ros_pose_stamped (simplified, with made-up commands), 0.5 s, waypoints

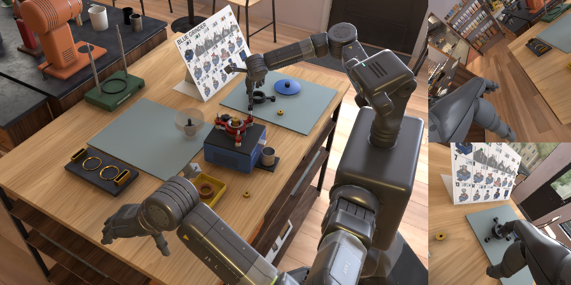R 521 -428 141, -1 0 -100, 38 -92 0, 76, tips 15 1 124, 24 92 126, 6 93 125, -10 41 66, -21 40 59. L 398 486 409, 0 0 -100, -100 0 0, 96, tips 15 12 123, 21 -106 124, 4 -106 125, -13 -107 122, -28 -104 102. Base. Camera 27 858 1142, 34 -65 -68, -90 -44 -2
right_pose: {position: {x: 0.5205, y: -0.4282, z: 0.1410}, orientation: {x: 0.981, y: 0.195, z: -0.005, w: 0.000}}
right_gripper: {position: 0.0759}
right_thumb: {thumb_x: 0.0146, thumb_y: 0.0014, thumb_z: 0.1242}
right_index: {index_x: 0.0241, index_y: 0.0919, index_z: 0.1257}
right_middle: {middle_x: 0.0061, middle_y: 0.0926, middle_z: 0.1254}
right_ring: {ring_x: -0.0098, ring_y: 0.0406, ring_z: 0.0661}
right_little: {little_x: -0.0212, little_y: 0.0397, little_z: 0.0589}
left_pose: {position: {x: 0.3979, y: 0.4863, z: 0.4089}, orientation: {x: -0.707, y: 0.707, z: -0.001, w: 0.001}}
left_gripper: {position: 0.0960}
left_thumb: {thumb_x: 0.0150, thumb_y: 0.0120, thumb_z: 0.1231}
left_index: {index_x: 0.0211, index_y: -0.1056, index_z: 0.1242}
left_middle: {middle_x: 0.0040, middle_y: -0.1062, middle_z: 0.1253}
left_ring: {ring_x: -0.0126, ring_y: -0.1069, ring_z: 0.1215}
left_little: {little_x: -0.0282, little_y: -0.1044, little_z: 0.1022}
base: {forward: 0.0000, left: 0.0000, turn_left: 0.000}

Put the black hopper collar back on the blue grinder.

right_pose: {position: {x: 0.5388, y: -0.5586, z: 0.0841}, orientation: {x: 0.930, y: 0.369, z: 0.001, w: 0.000}}
right_gripper: {position: 0.0757}
right_thumb: {thumb_x: 0.0149, thumb_y: 0.0015, thumb_z: 0.1240}
right_index: {index_x: 0.0240, index_y: 0.0927, index_z: 0.1255}
right_middle: {middle_x: 0.0061, middle_y: 0.0927, middle_z: 0.1255}
right_ring: {ring_x: -0.0099, ring_y: 0.0409, ring_z: 0.0660}
right_little: {little_x: -0.0213, little_y: 0.0386, little_z: 0.0598}
left_pose: {position: {x: 0.3978, y: 0.4858, z: 0.4090}, orientation: {x: -0.707, y: 0.707, z: 0.000, w: 0.001}}
